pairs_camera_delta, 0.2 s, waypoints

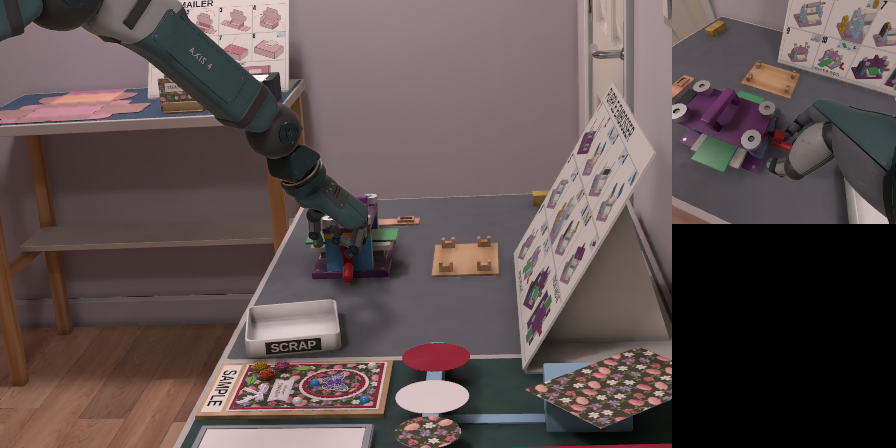R -3 31 1669, -14 65 75, 95 31 -8, 19, tips 15 24 124, 14 72 125, 6 44 74. Base. Camera 591, -8 -95 -30

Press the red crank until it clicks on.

position x=+0 y=-7 z=+16 rotation rx=+0.6 ry=-0.8 rz=-1.0 grip=-2 thumb thumb_x=+0 thumb_y=+0 thumb_z=+0 index index_x=+3 index_y=-5 index_z=+0 middle middle_x=+0 middle_y=+0 middle_z=+0 | base forward=+0 left=+0 turn_left=+0.0
